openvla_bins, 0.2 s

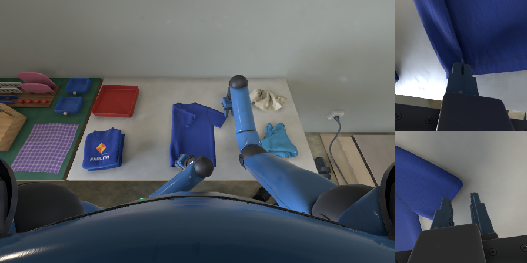R 172 -97 884, 0 47 88, 98 -17 9, 28. L -91 156 775, -50 13 86, 66 70 28, 2. Base. Camera 784, 0 -47 -88

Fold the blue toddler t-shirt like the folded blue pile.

128 128 128 128 128 128 75 128 128 128 128 129 130 38 128 128 128
